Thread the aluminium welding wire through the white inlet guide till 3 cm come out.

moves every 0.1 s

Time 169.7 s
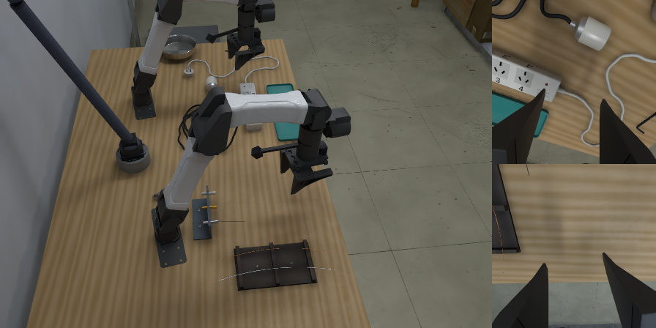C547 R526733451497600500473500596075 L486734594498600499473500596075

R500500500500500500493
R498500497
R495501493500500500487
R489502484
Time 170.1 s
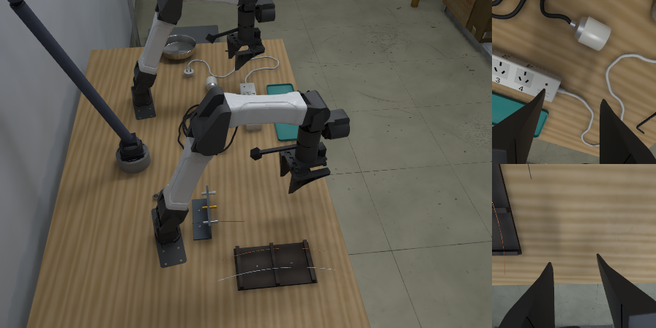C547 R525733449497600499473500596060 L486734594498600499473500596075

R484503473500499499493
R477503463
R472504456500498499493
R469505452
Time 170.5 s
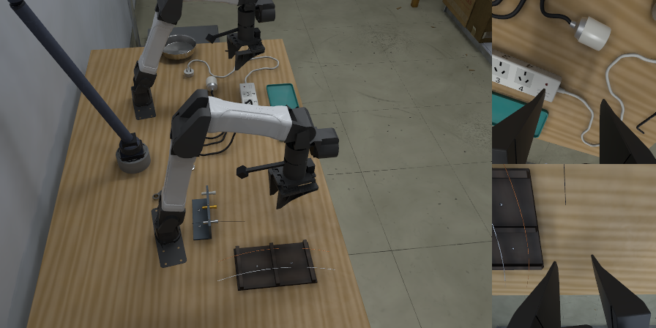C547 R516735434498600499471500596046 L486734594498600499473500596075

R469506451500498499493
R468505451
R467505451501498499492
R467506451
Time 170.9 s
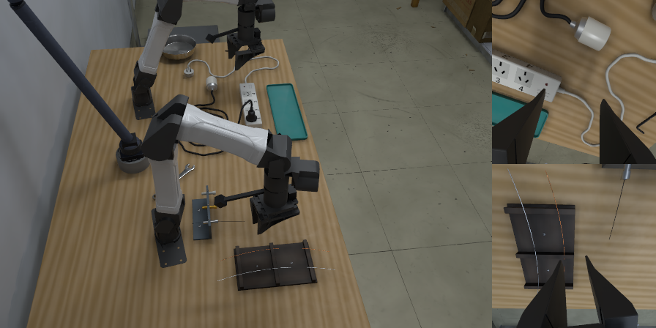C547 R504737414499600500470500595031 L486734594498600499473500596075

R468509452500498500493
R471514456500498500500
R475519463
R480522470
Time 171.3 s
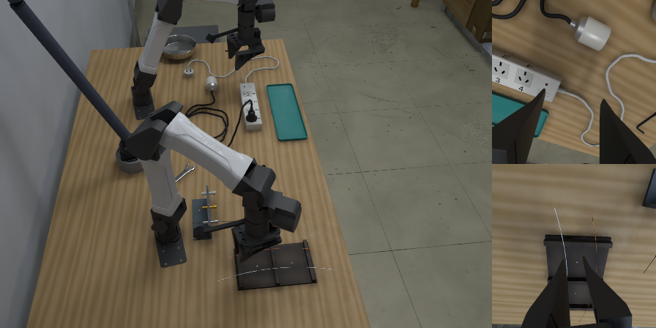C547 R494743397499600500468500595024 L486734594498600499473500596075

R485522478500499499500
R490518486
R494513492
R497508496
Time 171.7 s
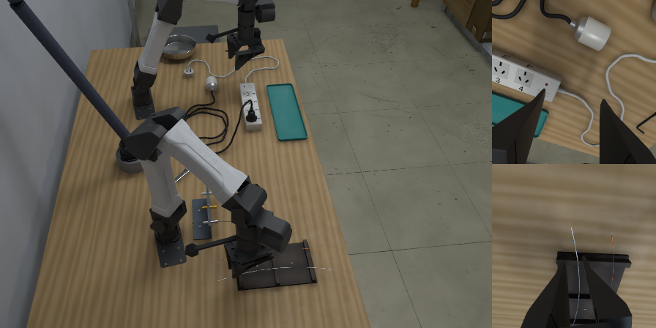C547 R490749392501600499467501594024 L486734594498600499473500596075

hold
hold
hold
R499506503501501501500
R499511505501502501500
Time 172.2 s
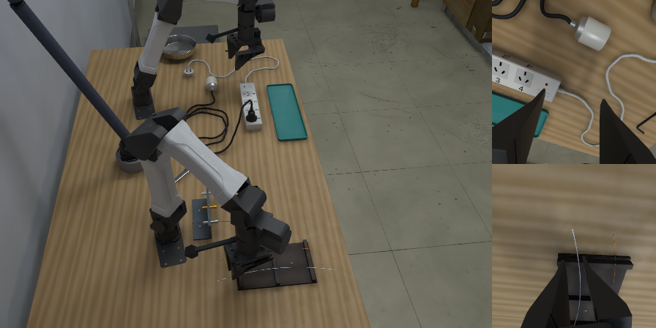C547 R490750392500600499467501595024 L486734594498600499473500596075

R499515505502503501500
R500515504501503500500
R500513503
R500509502
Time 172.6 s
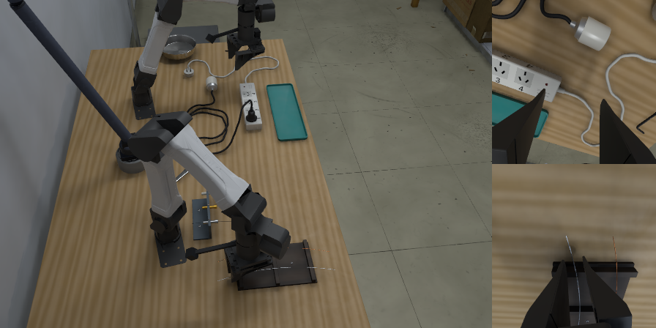C547 R490755393500600500471500596024 L486734594498600499473500596075

hold
hold
hold
R499501502501500500476
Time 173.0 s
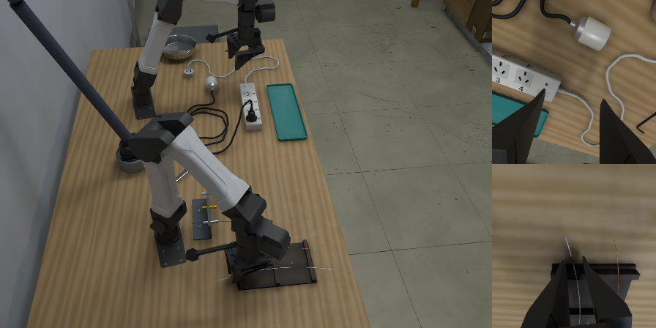C547 R490756393500600500471500596024 L486734594498600499473500596075

hold
R500501501
R500501501
hold
hold
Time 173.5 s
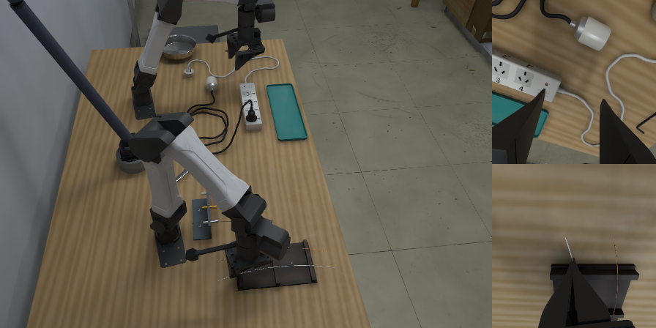C547 R490756393500600500471500596000 L486734594498600499473500596075

R500496501
R500489501500502498500
R502476501500505496500
R504465503501508493500
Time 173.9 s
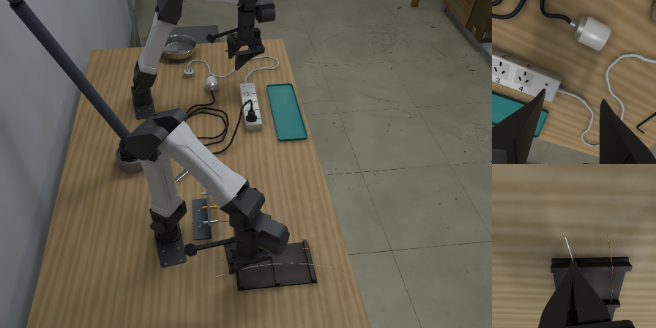C547 R490750394503600501475500597000 L486734594498600499473500596075

R505457510501511492500
R503456521502513492500
R501470536502515495500
R500486549502514498500
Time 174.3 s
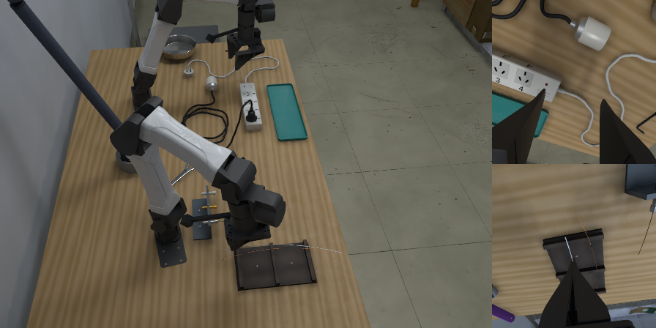C547 R491737404512599501493499600000 L486734594498600499473500596075

R500497556501508500500
R500501557
R499503557500501502500
R499504556499501504500
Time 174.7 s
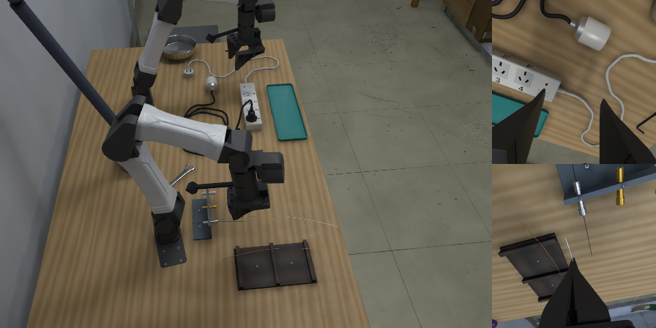C547 R492737427511599502498498600000 L486734594498600499473500596075

R498504556499501506500
R497505554499500506500
R497511549499500505500
R496517541499500505500
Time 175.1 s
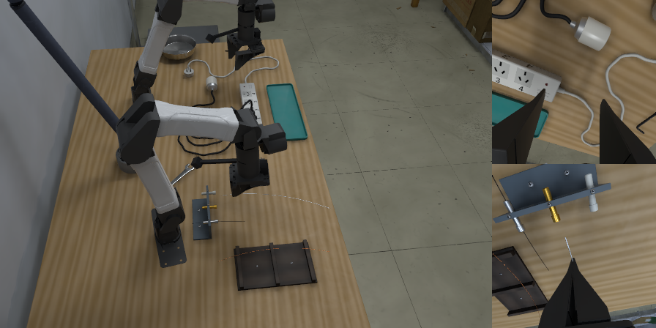C547 R491741447504600501498499600000 L486734594498600499473500596075

R496521529499500504500
R496523517499500503500
R496519508
R497513504
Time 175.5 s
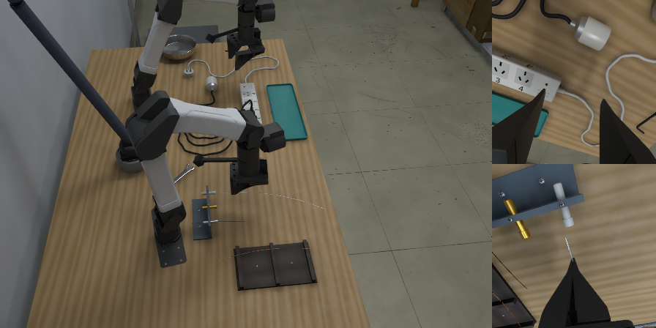C547 R489748453500600500498500600000 L486734594498600499473500596075

R499507502
hold
hold
hold
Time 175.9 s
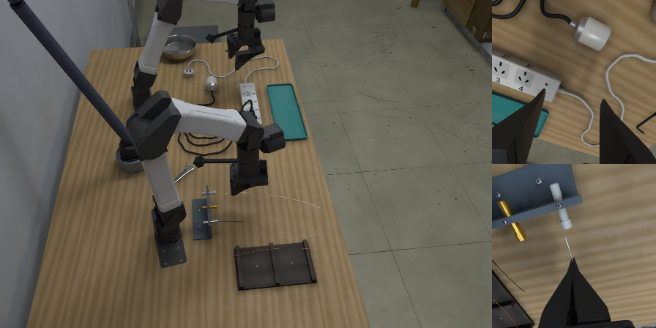C547 R489749454500600500498500600000 L486734594498600499473500596075

hold
hold
R497500502
R495498504500499500500
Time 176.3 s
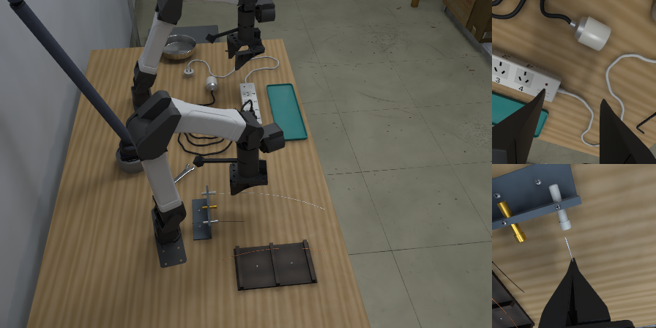C547 R489749454500600500498500600000 L486734594498600499473500596075

R494498503
R495499502
hold
hold
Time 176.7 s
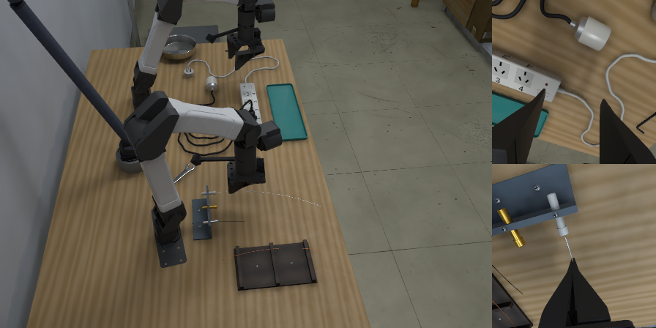C547 R488749455500600500497500600000 L486734594498600499473500596075

hold
hold
hold
hold
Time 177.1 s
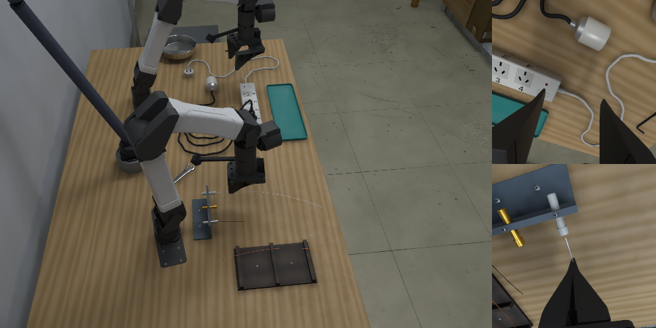C547 R488749455500600500497500600000 L486734594498600499473500596075

hold
hold
hold
hold
R497500499
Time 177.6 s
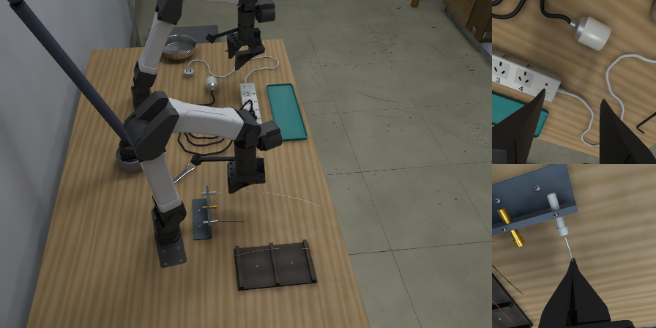C547 R488749455500600500497500600000 L486734594498600499473500596075

R495500499
R493500499
R491500499
R489500498
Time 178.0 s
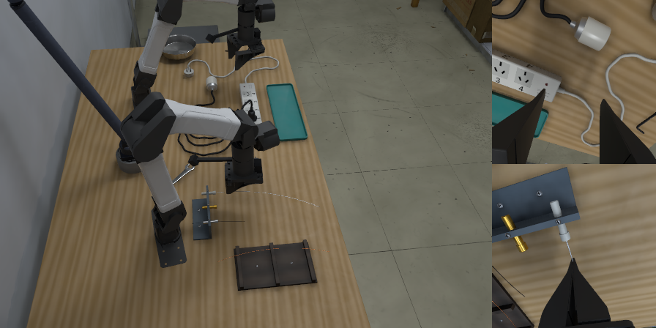C547 R485749455501600500497500600000 L486734594498600499473500596075

R488500498
R487500498
R488500499
R491500499
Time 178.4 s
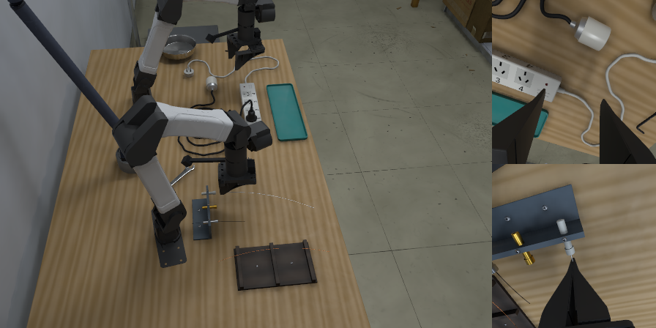C547 R481749454501600501497500600000 L486734594498600499473500596075

R495500499
R497500499
hold
hold
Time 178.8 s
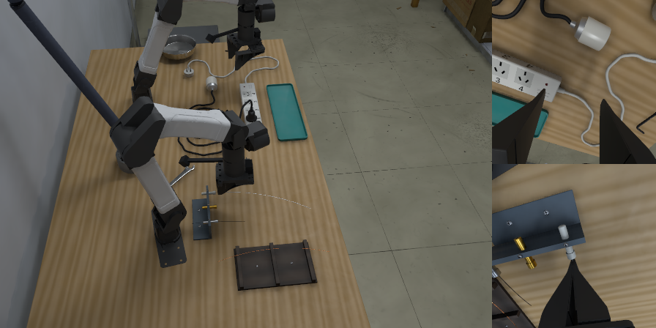C547 R480749454501600501497499600000 L486734594498600499473500596075

R499500499500500500516
hold
R498500500
hold
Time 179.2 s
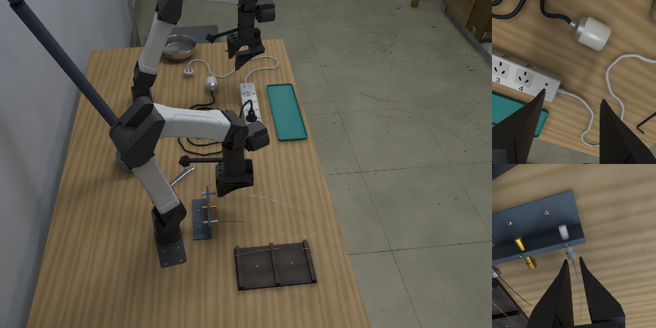C547 R480749454501600501497499600016 L486734594498600499473500596075

R500500499
R504501499499500500500
R510502500499500499500
R519502501500501498500
R525502502500501497500
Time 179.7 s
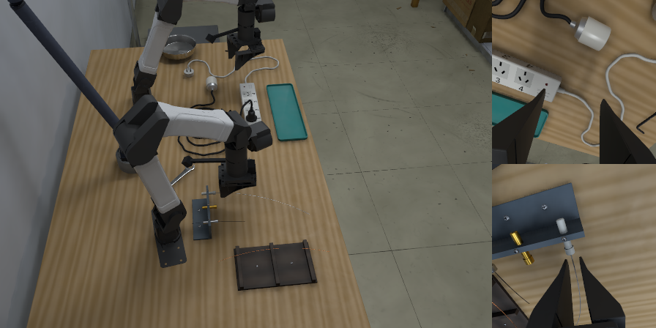C547 R483749454501600500498500600016 L486734594498600499473500596075

R525502502500501497500
R522502501500501498500
R516501500500501498500
R512500500
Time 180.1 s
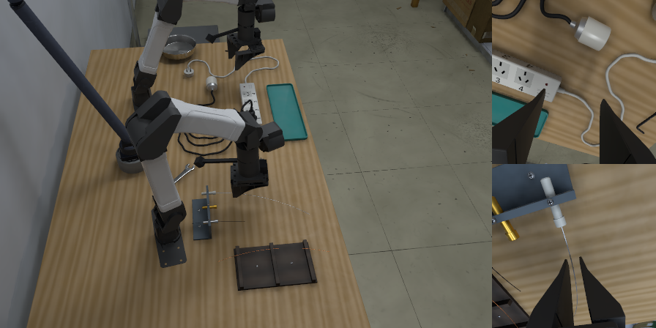C547 R491750455504600500499500600016 L486734594498600499473500596075

hold
hold
hold
R502500500500500500484
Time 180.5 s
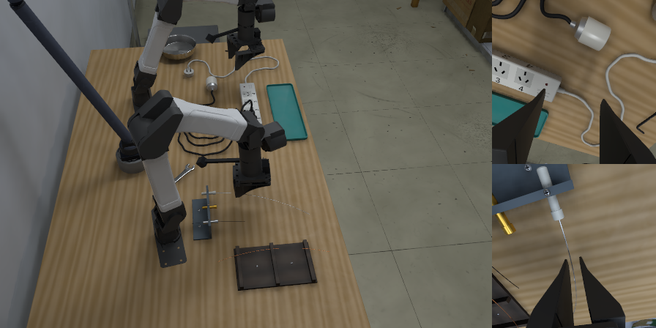C547 R493750455505600500499500600015 L486734594498600499473500596075

hold
hold
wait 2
R498499500500499499500
R494498500500498497500
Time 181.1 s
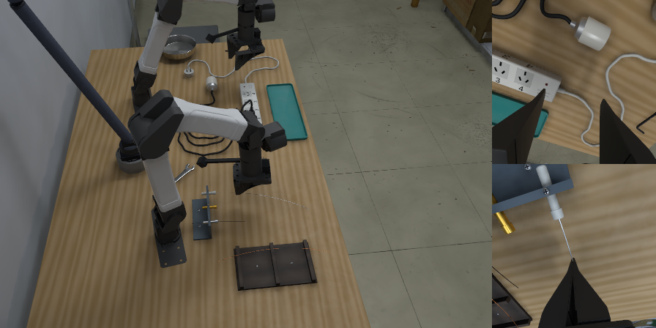C547 R493750455505600500499500600000 L486734594498600499473500596075

R489498500500497496500
R485498500500496497500
R483498499500496497500
R483499498500496497500
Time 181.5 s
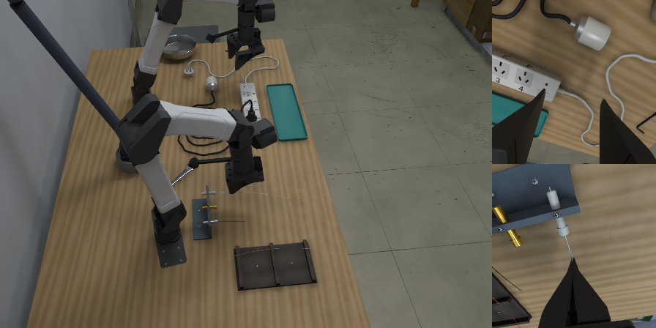C547 R488749455510600501494500600000 L486734594498600499473500596075

R483499498500496497500
R485499498500497498500
R488499498500498498500
R491500499
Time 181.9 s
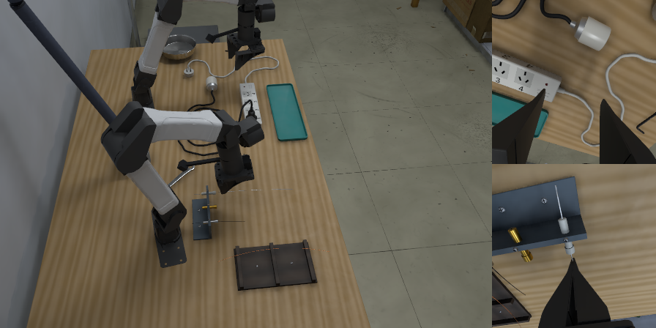C547 R482748454513599502490499599000 L486734594498600499473500596075

R494500499
hold
hold
hold
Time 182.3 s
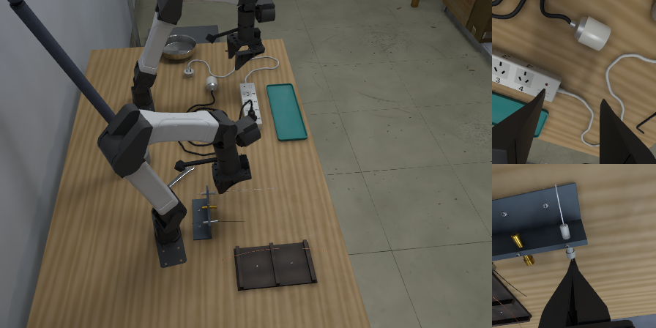C547 R481748454513599502489499599000 L486734594498600499473500596075

R499500499499500500516
hold
hold
hold
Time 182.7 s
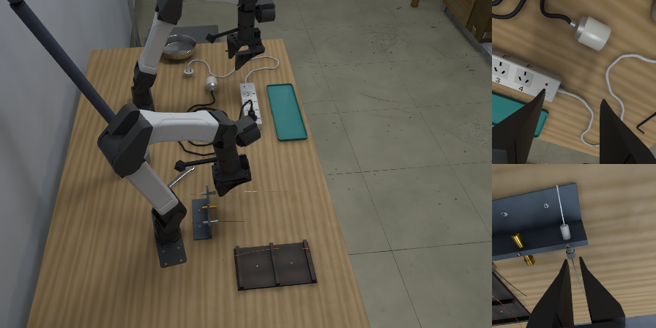C547 R481748454514599502489500599016 L486734594498600499473500596075

R499498499500500500508
R498494499
R496487499500499500508
R495477499
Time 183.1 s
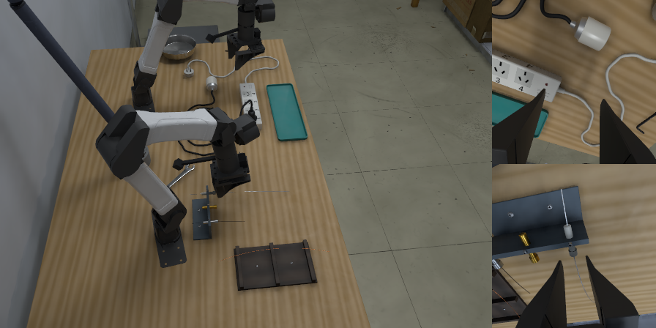C547 R480745454513599502489500599032 L486734594498600499473500596075

R492471500500500500508
R486469499
R482473498
R482479498
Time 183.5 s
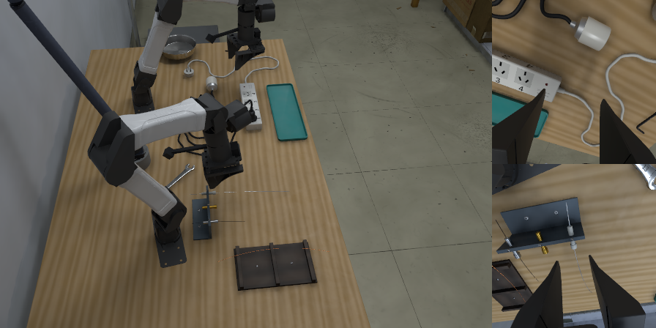C547 R474734453513599502489499599040 L486734594498600499473500596075

R486486499
R490490499
R494494500
R498497500500500499500
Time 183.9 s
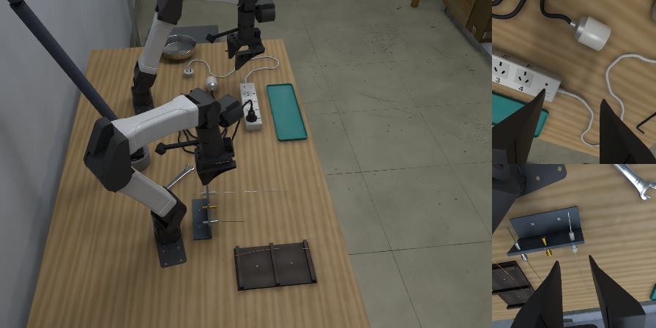C547 R470731453513599502489500599040 L486734594498600499473500596075

hold
hold
hold
hold
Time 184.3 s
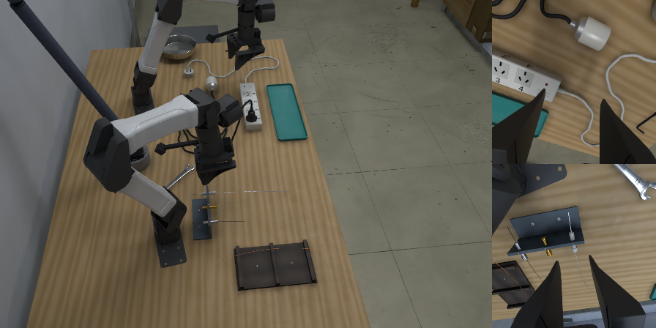C547 R470731453513599502489500599040 L486734594498600499473500596075

hold
hold
hold
hold
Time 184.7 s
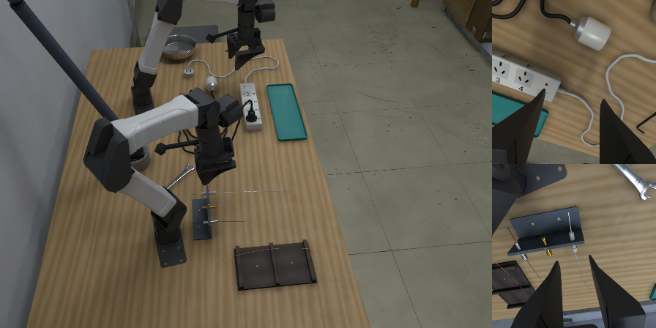C547 R470731453513599502489500599040 L486734594498600499473500596075

done
